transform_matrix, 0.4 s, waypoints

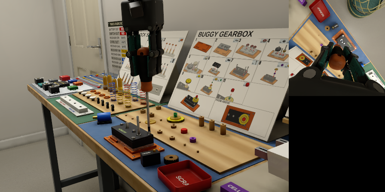R 717 -123 198, 1 1 -100, -24 97 0, 30. Camera 213 -556 291, 73 64 -24, 65 -76 -6
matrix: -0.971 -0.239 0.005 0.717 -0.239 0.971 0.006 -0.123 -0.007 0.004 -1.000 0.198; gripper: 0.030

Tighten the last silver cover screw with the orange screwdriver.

matrix: -0.821 0.571 0.009 0.715 0.571 0.821 0.001 -0.124 -0.007 0.006 -1.000 0.195; gripper: 0.021
